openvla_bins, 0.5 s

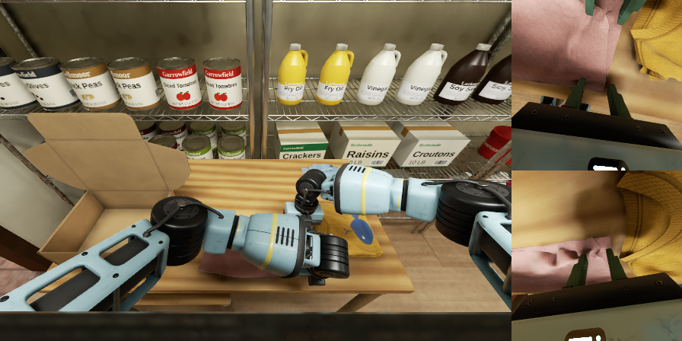R 136 215 660, -10 85 52, 100 8 6, 34. L 145 294 580, -5 56 83, 100 5 3, 40. Base. Head 0 44. Camera 1439, 0 -72 -69

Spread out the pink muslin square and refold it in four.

128 130 130 128 128 128 80 128 130 130 128 128 128 93 128 128 128 128 128
